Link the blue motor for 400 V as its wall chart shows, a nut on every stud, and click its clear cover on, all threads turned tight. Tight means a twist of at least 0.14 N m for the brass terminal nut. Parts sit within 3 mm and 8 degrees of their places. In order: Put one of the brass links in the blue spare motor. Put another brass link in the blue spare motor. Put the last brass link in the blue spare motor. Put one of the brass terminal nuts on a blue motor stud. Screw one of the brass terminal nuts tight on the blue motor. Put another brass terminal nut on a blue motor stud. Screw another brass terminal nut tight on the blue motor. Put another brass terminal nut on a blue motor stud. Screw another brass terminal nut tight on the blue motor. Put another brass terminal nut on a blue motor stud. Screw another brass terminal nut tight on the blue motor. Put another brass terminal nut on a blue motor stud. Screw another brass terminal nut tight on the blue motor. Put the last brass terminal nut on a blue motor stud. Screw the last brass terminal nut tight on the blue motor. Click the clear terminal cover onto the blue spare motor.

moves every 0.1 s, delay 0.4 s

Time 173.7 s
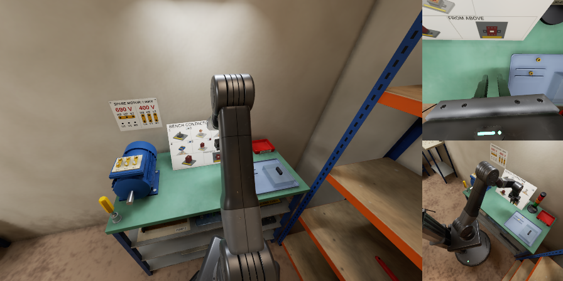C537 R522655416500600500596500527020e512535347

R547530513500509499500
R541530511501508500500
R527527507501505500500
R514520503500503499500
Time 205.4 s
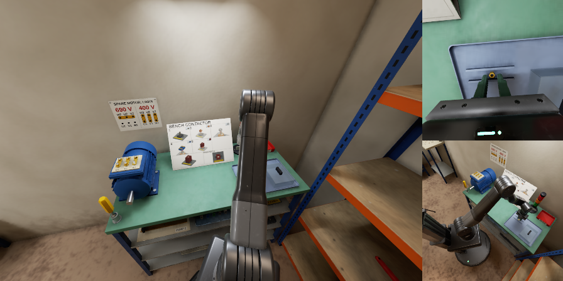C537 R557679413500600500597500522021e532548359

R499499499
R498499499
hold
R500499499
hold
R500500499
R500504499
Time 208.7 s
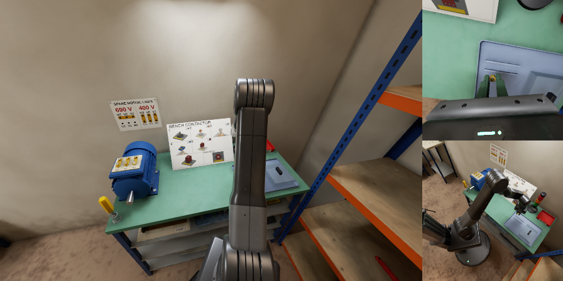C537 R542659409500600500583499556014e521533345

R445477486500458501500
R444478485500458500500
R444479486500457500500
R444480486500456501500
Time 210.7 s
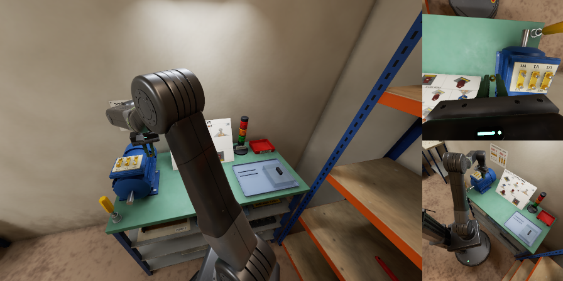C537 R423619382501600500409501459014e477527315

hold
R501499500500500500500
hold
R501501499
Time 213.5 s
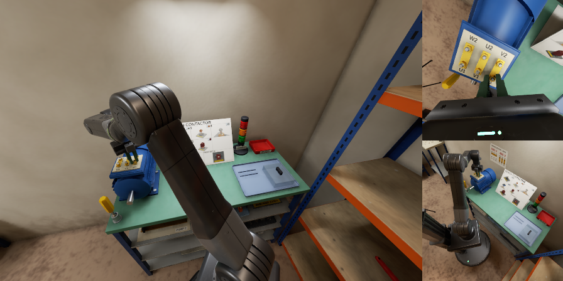C537 R406626378500600500586500551014e466533316

R501500499500560500500
R501500499500560500500
R501500499500560500500
R501500499500560500500
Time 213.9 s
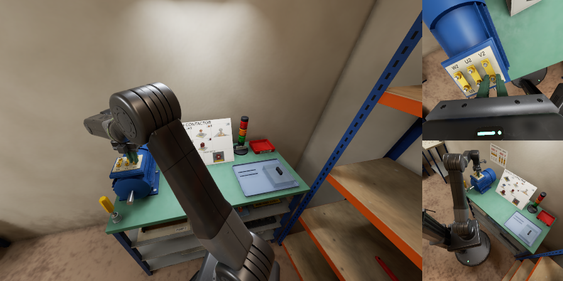C537 R406626378500600500597500476014e466533316

R501500499500560500500
R501500499500556500500
R501500499500535500500
R501500499500513500500
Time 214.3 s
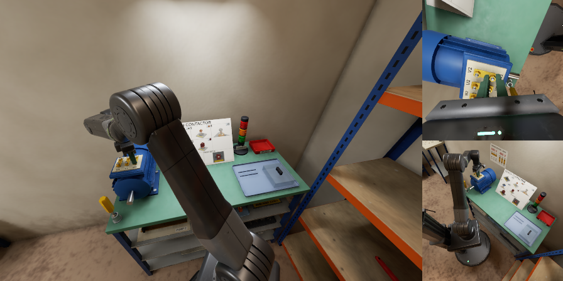C537 R406626378500600500532500405014e466533316

hold
hold
R501500499500500500510
R501500499500500500507
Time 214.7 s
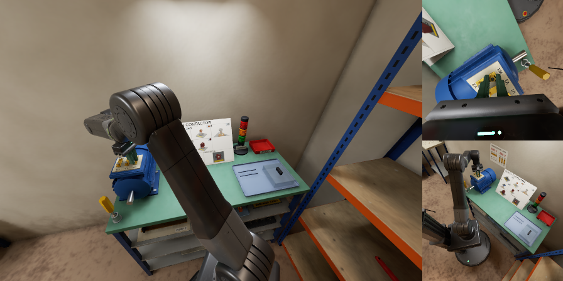C537 R406626378500600500469500405014e466533316

hold
hold
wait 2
R501499500500496500500
R501499500500476500500
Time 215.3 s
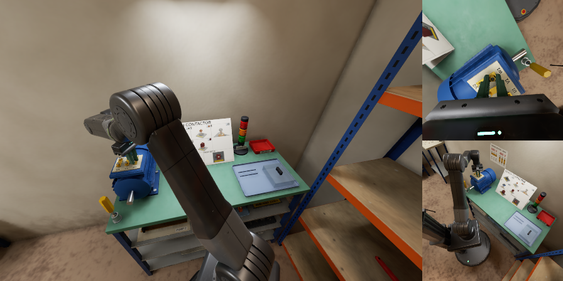C537 R406626378500600500468500405021e466533317

R501499500500455500500
R501499499500444500500
R501499499500442500500
R501499499500442500500
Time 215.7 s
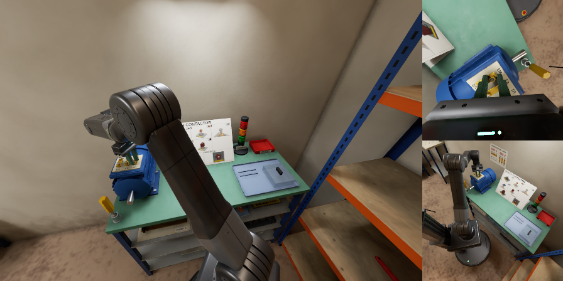C537 R406626378500600500475500403021e466533317

R501500500500442500500
R501500500500442500500
R501499500500442500500
R501499499500441500500
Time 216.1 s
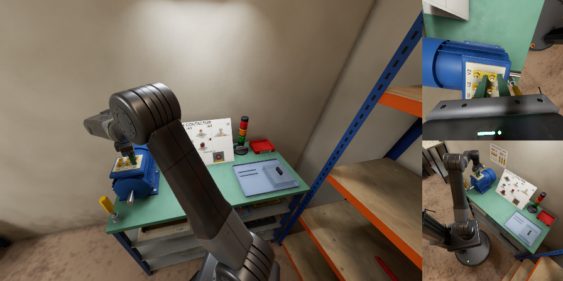C537 R406626378500600500562500421021e466533316

R501499499500441500500
R501500500500442500500
R501499500500442500500
R501499500500442500500
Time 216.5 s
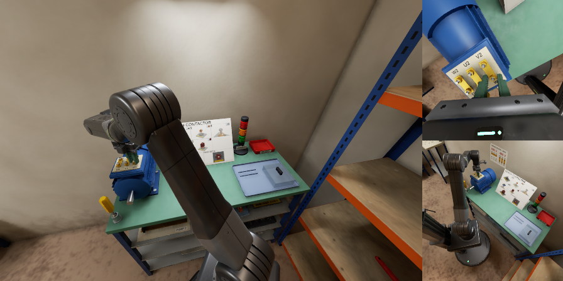C537 R406626378500600500599500485021e466533316

R501499499500442500500
R501500499500442500500
R501500500500442500500
R501499500500442500500
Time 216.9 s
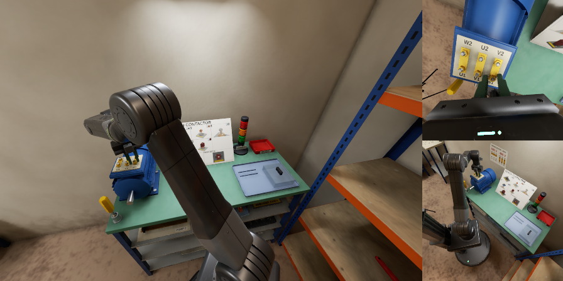C537 R406626378500600500575500566021e466533316

R501499500500442500500
R501499499500441500500
R501500499500441500500
R501499499500442500500
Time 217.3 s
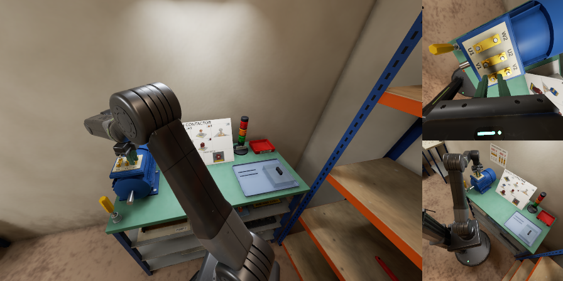C537 R406626378500600500489500599021e466533317

R501499500500446500486
R501499500500466500500
R501500500500487500500
hold
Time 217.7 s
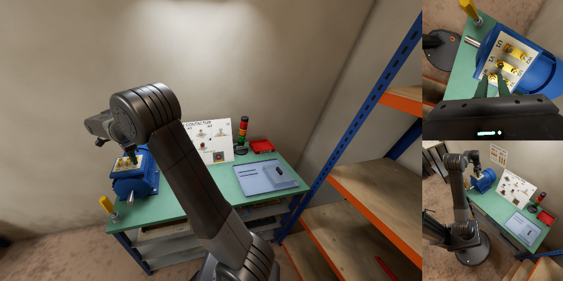C537 R406626378500600499417500556021e466533317

hold
hold
R501499499501504500500
R501499499501524500500
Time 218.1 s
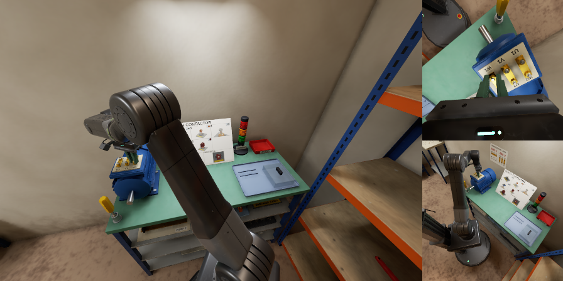C537 R406626378500600499404501528012e466533317

R501499499500546501500
R501499499500556501500
R501499499500558500500
R501499499500558500500
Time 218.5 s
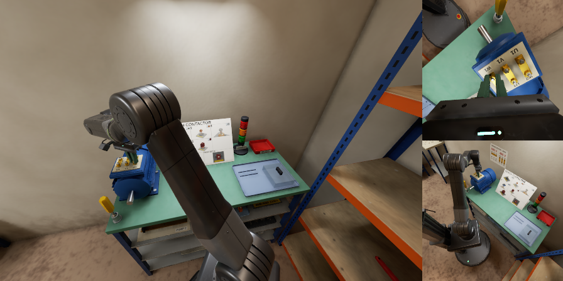C537 R406626378500600500406500534012e466533317

R501499499500558500500
R501499499500558500500
R501499499500559500500
R501499499500559500500
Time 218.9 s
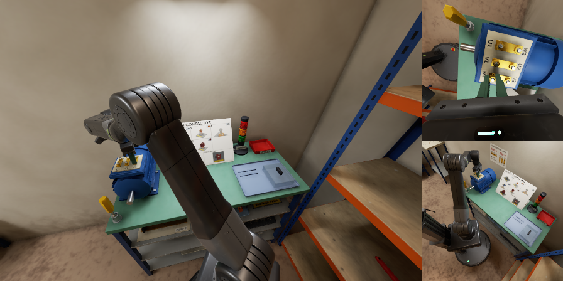C537 R406626378500600500471500596012e466533316

R501499499500558500500
R501499499500558500500
R501499499500558500500
R501499499500558500500
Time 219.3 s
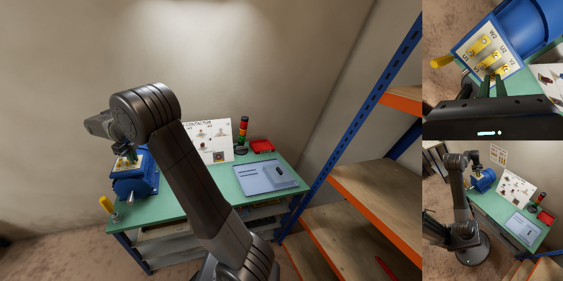C537 R406626378500600500545500590012e466533316

R501499499500558500500
R501499499500558500500
R501499499500559500500
R501499499500559501500
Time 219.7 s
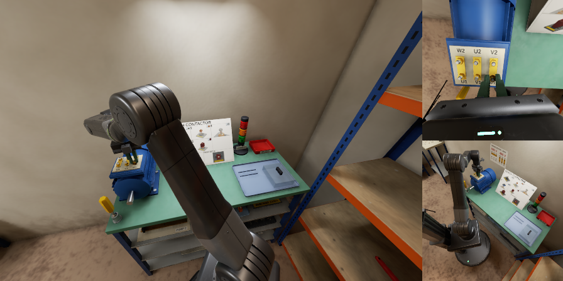C537 R406626378500600500599500514012e466533316

R500499499500558501500
R500499499500558500500
R500499499500558500500
R500499499500558500500
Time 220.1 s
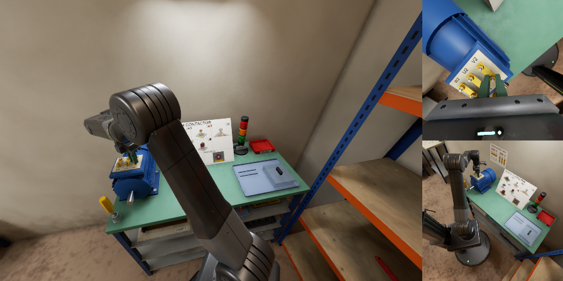C537 R406627378500600500582500442012e466533317

R500499499500554500510
R500499499500534500509
R500499499500513500500
hold
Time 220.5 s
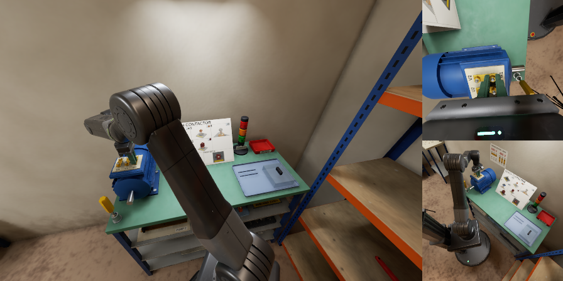C537 R406627378500600500499500400012e466533317

hold
hold
R502499500500496500500
R502499500500476500500
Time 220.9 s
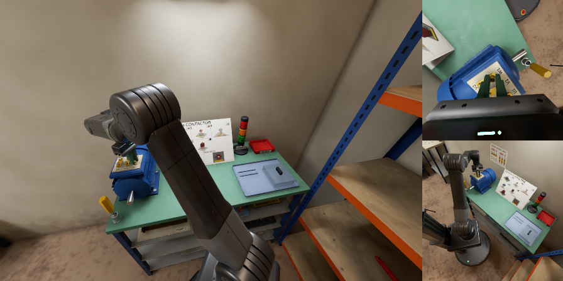C537 R406627378500600500468500405021e466533317

R501499500500454500500
R500500499500443501500
R501500499500441501500
R502499500500441500500
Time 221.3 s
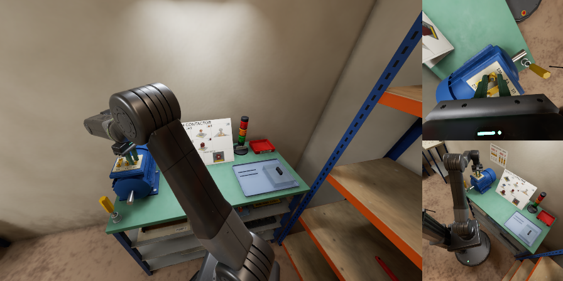C537 R406626378500600500482500402021e466533317

R501499500500441500500
R500500500500441500500
R501499499500441500500
R501499499500441500500
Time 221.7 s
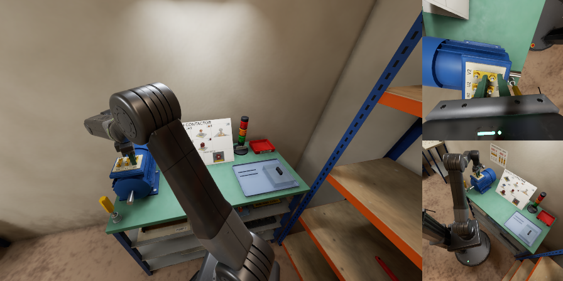C536 R406627378500600500554500416021e466533317

R501499499500441500500
R501500500500441500500
R501500500500441500500
R501499500500442500500
